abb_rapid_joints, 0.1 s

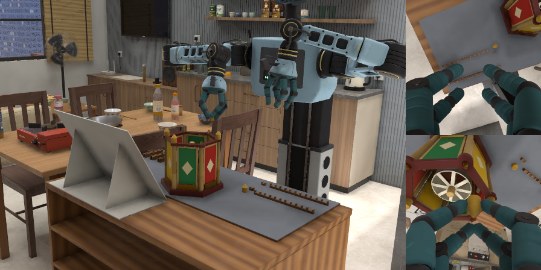R joints 88 42 -83 124 72 -82 -39, 444 -58 260, 36 19 -91, -52 85 -3, 13, tips 18 -13 130, 19 16 131, -19 6 131, -19 -5 131. L joints 101 60 -79 124 99 -96 135, 409 187 333, 16 -6 -98, -35 -94 0, 24, tips 19 20 131, 19 -20 131, -19 -20 131, -19 20 131. Torso joints 788. Base. Camera 1582 962 590, -71 -66 -25, -68 73 2
T_ROB_R: MoveAbsJ [87.9,41.5,-83.0,124.2,72.0,-81.7,-38.6], vmax, fine, tool0;
T_ROB_R: g_MoveTo 13.0;
T_ROB_R: Set_thumb [18.4,-13.5,130.2];
T_ROB_R: Set_index [18.6,15.7,130.6];
T_ROB_R: Set_middle [-18.6,6.4,130.8];
T_ROB_R: Set_ring [-18.6,-4.7,130.9];
T_ROB_L: MoveAbsJ [101.0,59.8,-79.2,124.0,98.9,-96.4,135.1], vmax, fine, tool0;
T_ROB_L: g_MoveTo 23.9;
T_ROB_L: Set_thumb [18.6,19.8,130.9];
T_ROB_L: Set_index [18.6,-20.2,131.3];
T_ROB_L: Set_middle [-18.6,-20.4,131.4];
T_ROB_L: Set_ring [-18.6,19.7,131.1];
Set_torso [788.4];
Set_base [0.0,0.0,0.0];

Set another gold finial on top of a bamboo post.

T_ROB_R: MoveAbsJ [85.2,43.7,-83.7,128.6,68.7,-80.7,-30.0], vmax, fine, tool0;
T_ROB_R: g_MoveTo 0.0;
T_ROB_R: Set_thumb [18.4,-6.7,127.4];
T_ROB_R: Set_index [18.6,3.2,125.8];
T_ROB_R: Set_middle [-18.6,-6.8,124.2];
T_ROB_R: Set_ring [-18.6,8.2,124.2];
T_ROB_L: MoveAbsJ [101.0,59.7,-79.2,124.0,98.9,-96.4,135.2], vmax, fine, tool0;
T_ROB_L: g_MoveTo 23.6;
T_ROB_L: Set_thumb [18.6,19.0,130.8];
T_ROB_L: Set_index [18.6,-20.3,131.3];
T_ROB_L: Set_ring [-18.6,19.2,131.0];
Set_base [-0.2,-0.1,0.0];
